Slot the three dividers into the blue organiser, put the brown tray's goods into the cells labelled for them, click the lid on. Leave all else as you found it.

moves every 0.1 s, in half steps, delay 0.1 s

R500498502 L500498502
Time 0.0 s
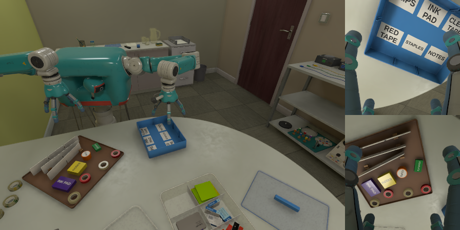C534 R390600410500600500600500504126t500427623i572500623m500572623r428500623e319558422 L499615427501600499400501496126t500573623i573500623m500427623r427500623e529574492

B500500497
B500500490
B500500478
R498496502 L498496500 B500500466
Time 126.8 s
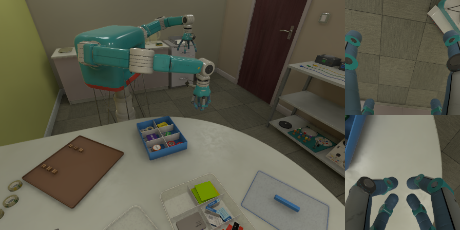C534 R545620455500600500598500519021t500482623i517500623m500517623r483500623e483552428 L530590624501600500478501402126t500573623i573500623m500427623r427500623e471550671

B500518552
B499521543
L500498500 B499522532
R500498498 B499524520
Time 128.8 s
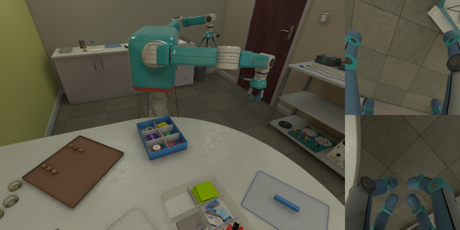C534 R623620470500600500594500533022t500482623i517500623m500517623r483500623e563552432 L583590635501600501492501400126t500573623i573500623m500427623r427500623e522550672

B566504458
B563502460
L496496499 B560501463
B555499468
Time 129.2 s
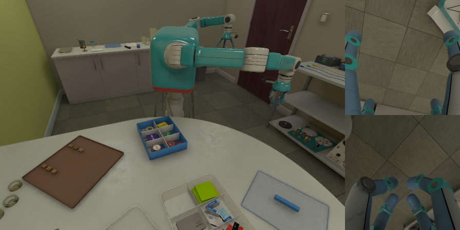C534 R652620460500600500596500528022t500482623i517500623m500517623r483500623e592552425 L621590627501600500487501401126t500573623i573500623m500427623r427500623e566550666

B549498472
B542497477
B536496483
R498496502 L494498503 B528496488
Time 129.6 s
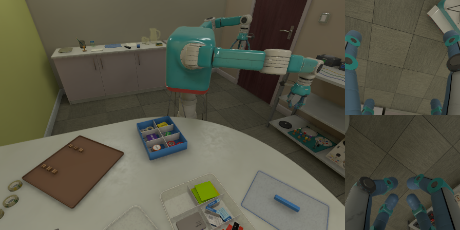C534 R667620452500600500597500524022t500482623i517500623m500517623r483500623e603552420 L644590619501600501482501402126t500573623i573500623m500427623r427500623e587550663

B520495495
L494496501 B512494499
hold
B501494500
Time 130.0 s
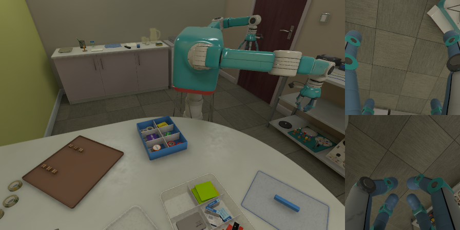C534 R674620446500600500598500521022t500482623i517500623m500517623r483500623e609552417 L656590615501600500479501402126t500573623i573500623m500427623r427500623e599550660

B500494494
B499494486
B499494477
R496496499 L496496499 B500493469
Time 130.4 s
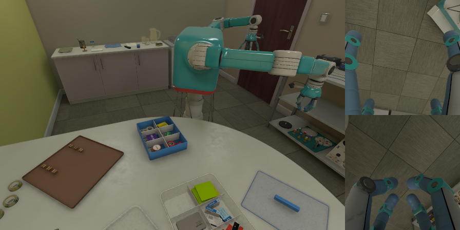C534 R673620444500600500598500519022t500482623i517500623m500517623r483500623e606552415 L658590613501600500477501403126t500573623i573500623m500427623r427500623e604550658

B500492464
R500500498 B500491461
B501490456
R498496498 L500498500 B502489451
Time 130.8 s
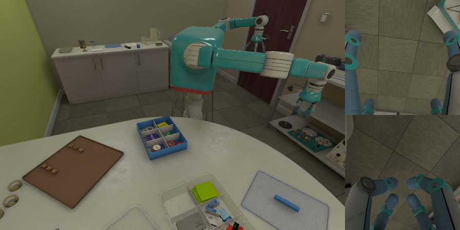C534 R665620434500600500600500510022t500482623i517500623m500517623r483500623e597552411 L665590603501600500469501405126t500573623i573500623m500427623r427500623e615551654

B502487449
B501486446
B501484443
B501482438
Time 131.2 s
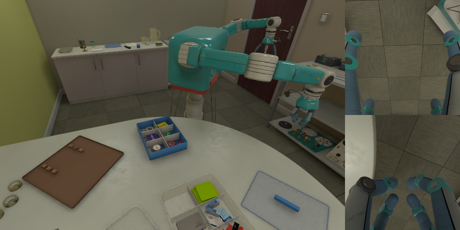C534 R648620415500600500600500492022t500482623i517500623m500517623r483500623e575552404 L679590581501600500452501412126t500573623i573500623m500427623r427500623e642551638

L501498496 B500480434
R500500498 B500478432
B500475428
B500473429
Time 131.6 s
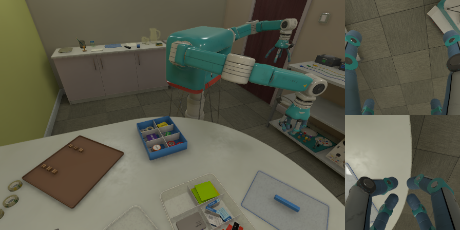C534 R628620399500600500596500473022t500482623i517500623m500517623r483500623e557552402 L689590556501600500437500423126t500573623i573500623m500427623r427500623e661551621

B500471429
B500468426
R498498498 B500465428
B499462430
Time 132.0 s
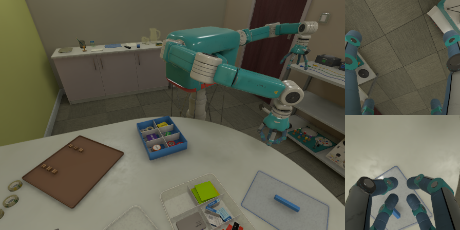C534 R593620381501600500585499448022t500482623i517500623m500517623r483500623e521552404 L696590515501600500418501443126t500573623i573500623m500427623r427500623e689551581

B499459433
B499456435
R500498498 L498498498 B499453435
B498450435
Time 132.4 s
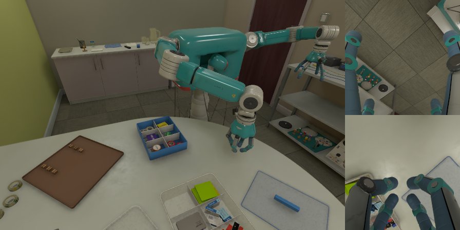C534 R558620373500600500569500427022t500482623i517500623m500517623r483500623e495552414 L692590476501600500406501467126t500573623i573500623m500427623r427500623e703551542

B498447437
L500496502 B499444440
R500498500 B500441439
B501439432
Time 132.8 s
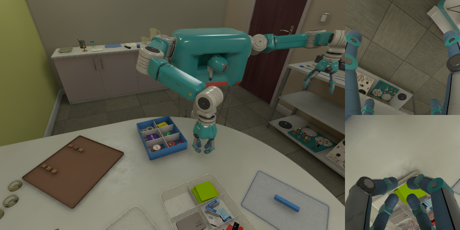C534 R527620375500600500551500414022t500482623i517500623m500517623r483500623e477552428 L681590446501600499401501488126t500573623i573500623m500427623r427500623e706551510

B503437423
R494498499500502500500 L496498499 B506435421
R493502497 B509434437
R504498501 B509432450
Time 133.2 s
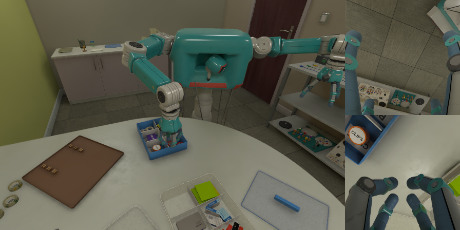C534 R492620384500600500527500404022t500482623i517500623m500517623r483500623e456552449 L659590415501600499401501514126t500573623i573500623m500427623r427500623e699551468

B508429459
R500498500 L500498502 B507427463
B506426466
B506424470
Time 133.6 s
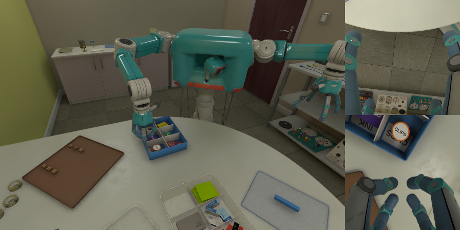C534 R472620394500600500511500401022t500482623i517500623m500517623r483500623e449552461 L641590396500600499405501530126t500573623i573500623m500427623r427500623e692551446

R502496500 B505422475
B505420481
B504419486
L502498502 B503418491
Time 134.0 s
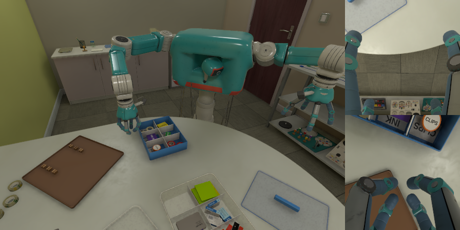C534 R455620404500600500495500400022t500482623i517500623m500517623r483500623e441552475 L622590381500600499410501544126t500573623i573500623m500427623r427500623e679551421

B503416496
R502496502 L503496504 B502415501
B501414507
R506496501500498500500 B500414506
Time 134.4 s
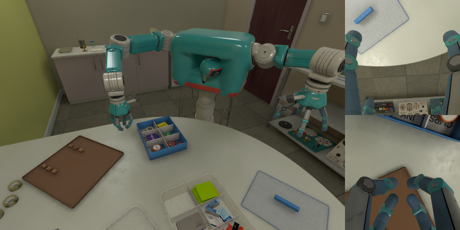C534 R448620408500600500490500401022t500482623i517500623m500517623r483500623e440552479 L615590375500600499413501549126t500573623i573500623m500427623r427500623e675551415

hold
R494498503
hold
hold
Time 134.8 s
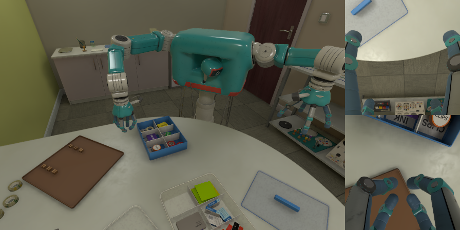C534 R450620408500600500492500400022t500482623i517500623m500517623r483500623e440552478 L617590377500600499412501548126t500573623i573500623m500427623r427500623e676551417

hold
hold
hold
hold
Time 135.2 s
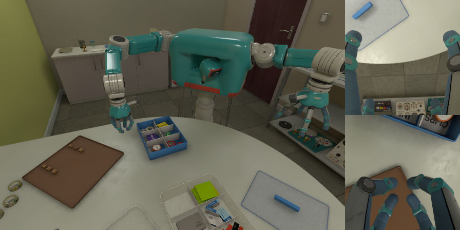C534 R453620403501600500496500400022t500482623i517500623m500517623r483500623e440553473 L620590379501600499410501544126t500573623i573500623m500427623r427500623e678551421

hold
L496498499
R498498502 L500500498500504500500t500494500i494500500m500506500r506500500 B499499517
R505494507500496500500 L513508496500512500500t500488500i488500500m500512500r512500500
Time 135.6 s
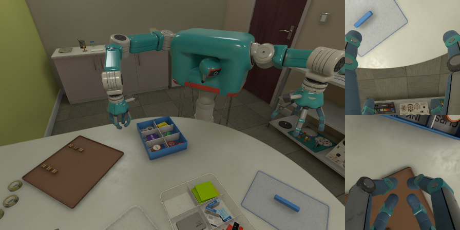C534 R445620412500600500488500401022t500482623i517500623m500517623r483500623e438552483 L610590375500600499414501552126t500573623i573500623m500427623r427500623e671551412

R493488530500496502500 L524516498498528502500t500488500i488500500m500512500r512500500
R475490551 L500522480498548500500t500490500i489500500m500511500r511500500
R440496576500502500500 L478534457500566500500t500494500i489500500m500511500r511500500
R435492591500504500500 L469536453500572500500t500495500i489500500m500511500r511500500
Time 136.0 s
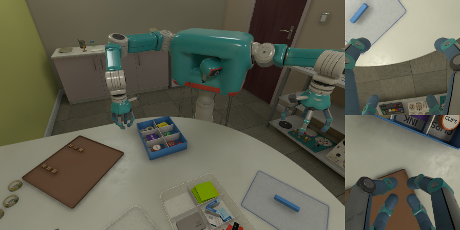C534 R446619413500600500496500400022t500482623i517500623m500517623r483500623e431550486 L619595375500600499427501569104t500559623i559500623m500441623r441500623e675556418

R440488596e445480589 L472534456500572500500t500495500i489500500m500511500r511500500
R440490594500502500500e455476587 L474536456500574498500t500494500i489500500m500511500r511500500
R442492586 L478538455500574500500t500493500i489500500m500511500r511500500
R444492583 L480536457498572500500t500492500i488500500m500512500r512500500
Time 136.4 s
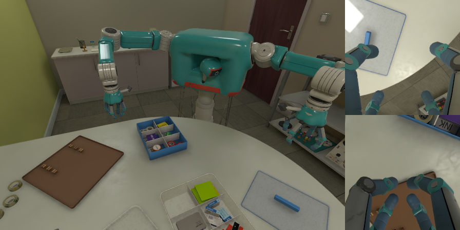C534 R433618433500600499494499400022t500482623i517500623m500517623r483500623e421546505 L613603365500600500473500596085t500552624i546500624m500454624r454500624e667565410

R446490583 L483536460498570500500t500492500i488500500m500512500r512500500
R446490583 L483536460498572500500t500491500i488500500m500512500r512500500
R445492581 L485538460500572500500t500491500i487500500m500513500r513500500
R445490581 L485536460500572500500t500488500i492500500m500508500r508500500
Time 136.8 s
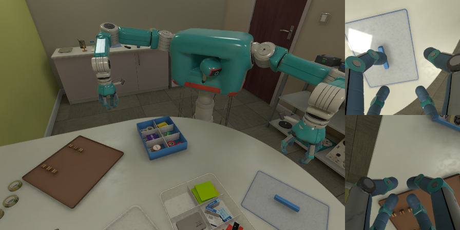C534 R423617448500600499494499400022t500482623i517500623m500517623r483500623e417544519 L610611357500600500519500598065t500544624i535500624m500465624r465500624e662569407

R451490576 L485536460498572500500t500487500i494500500m500506500r506500500
R462492562 L485536460498572500500t500487499i496500499m500504499r504500499
R473496543 L484538458500572500500t500495498i490500497m500510497r510500497
R485496521 L482536458500570500500t500499500i498500500m500502500r502500500
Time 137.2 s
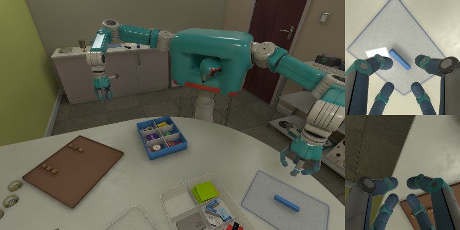C534 R412615465500600499494499400022t500482623i517500623m500517623r483500623e416542536 L606620347500600500571500570040t500528623i525500623m500475623r475500623e651574402

L483536460500570500500t500496499i495500498m500505498r505500498
L485536460498570500500t500486496i485500493m500515493r515500493
L487532464498566502500t500497501i502500501m500498501r498500501
L489524472500552500500t500497499i496500499m500504499r504500499
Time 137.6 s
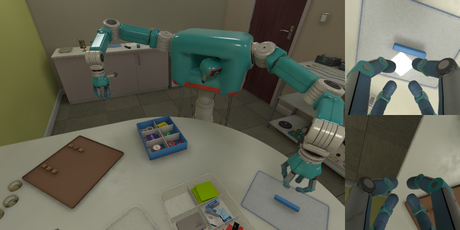C534 R410615467500600500494500400022t500482623i517500623m500517623r483500623e416542537 L602629338500600500597500526022t500520621i515500620m500485620r485500620e641577398

L493516481500536500500t500505502i510500504m500490504r490500504
L497506492498518500500
L500500500498506500500
Lt500501501
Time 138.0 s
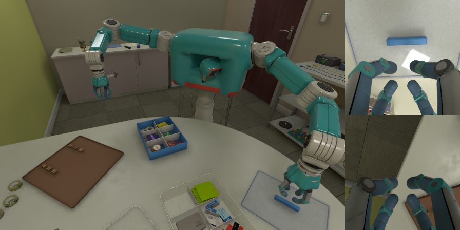C534 R410615467500600500494500400022t500482623i517500623m500517623r483500623e416542537 L600632334500600500600500504030t500523622i521500622m500479622r479500622e637577397

hold
R502498500
L502496502
hold
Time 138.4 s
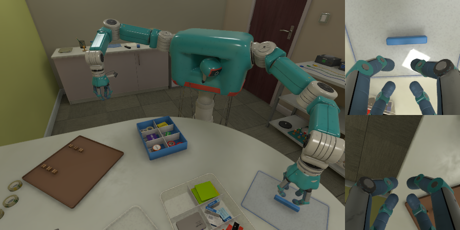C534 R411615467500600500494500400022t500482623i517500623m500517623r483500623e416542536 L600632334500600500600500504034t500524623i524500623m500476623r476500623e637577397

L502494502
hold
L502496502
hold
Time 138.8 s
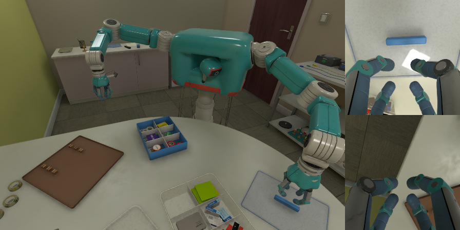C534 R411615467500600500494500400022t500482623i517500623m500517623r483500623e416542536 L600632334500600500600500504034t500524623i524500623m500476623r476500623e638577397

hold
L507508505500498500500
L514524512500496500500
L523540516500494500500
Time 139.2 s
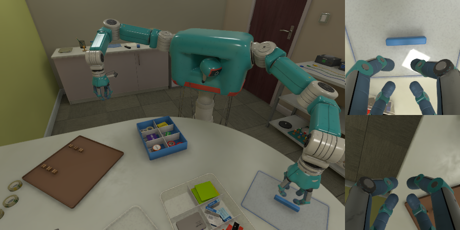C534 R411615467500600500494500400022t500482623i517500623m500517623r483500623e416542536 L601632334500600500600500504034t500524623i524500623m500476623r476500623e638578397

L528548519500494500500
L523552516500494500500
L516550511
L507542507500498500500
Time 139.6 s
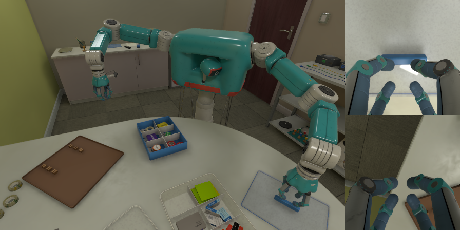C534 R411615467500600500494500400022t500482623i517500623m500517623r483500623e416542536 L606644338500600500600500509034t500524623i524500623m500476623r476500623e643584401

L505528503t500498500i499500500m500501500r501500500
L500520502t500495500i495500500m500505500r505500500
L500516502t500495500
L500510502t500495500i495500500m500505500r505500500
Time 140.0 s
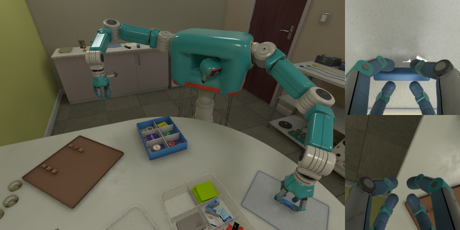C534 R411615467500600500494500400022t500482623i517500623m500517623r483500623e416542536 L607651338500600500600500509030t500521623i522500623m500478623r478500623e642586401

Lt500495500i495500500m500505500r505500500
Lt500495500i495500500m500505500r505500500
Lt500499500i495500500m500503500r501500500
Lt500496498i496500498m500505498r505500498
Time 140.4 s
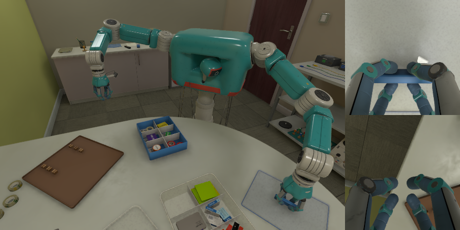C534 R411615467500600500494500400022t500482623i517500623m500517623r483500623e416542536 L607652338500600500600500509022t500517624i518500624m500482624r482500624e642587401

Lt500484490i478500486m500523486r523500486
Lt500473481i465500471m500536471r537500471
L500484502t500469476i460500463m500540463r541500463e506486497
L500464500i461500465
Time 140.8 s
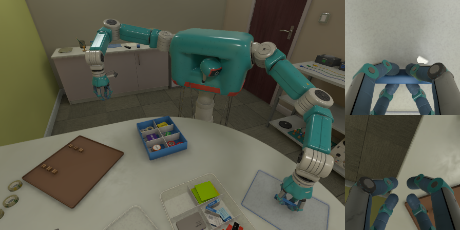C534 R411615467500600500494500400022t500482623i517500623m500517623r483500623e416542536 L607652338500600500600500509017t500514622i515500622m500484622r484500622e642586401

L502444500t500472478
L500432500
L496430503t500472479
L489430508500502500500
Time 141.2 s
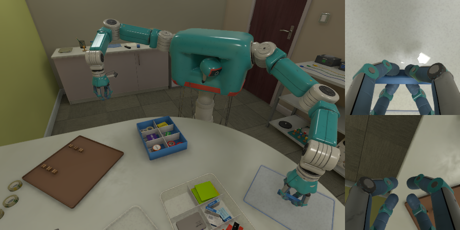C534 R411615467500600500494500400022t500482623i517500623m500517623r483500623e416542536 L607641338500600500600500509016t500514622i515500622m500484622r484500622e645580400

L470432526500504500500
L443434545500508500500
L420452563502512500500
L406472574502512500500
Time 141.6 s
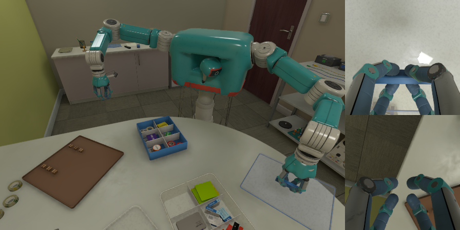C534 R411615467500600500494500400022t500482623i517500623m500517623r483500623e416542536 L600629343500600500600500506016t500514622i515500622m500484622r484500622e646576400

L400490579500512502500
L398496579500512502500
L399496581500512500500
L398494579500510500500
